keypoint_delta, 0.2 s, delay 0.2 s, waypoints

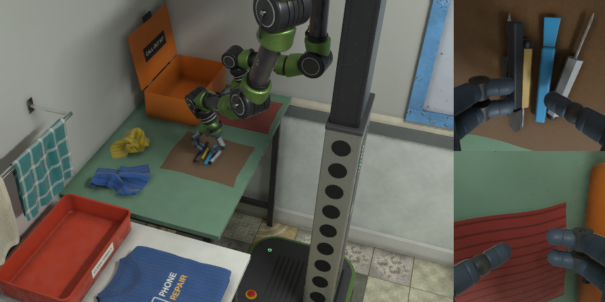R 41 1313 2027, -26 96 9, -90 -27 33, 33, tips 0 -26 129, 12 25 131, -12 25 130. L -68 1370 1806, -16 98 6, 93 17 -33, 28, tips 0 23 129, 12 -22 131, -12 -22 131. Base. Camera 1401, 1 60 80, 100 -1 0

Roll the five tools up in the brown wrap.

R499500500506501498497499501t500500500i500500500m500500500 L501485499505500498497499501t500500500i500500500m500500500 B500500500
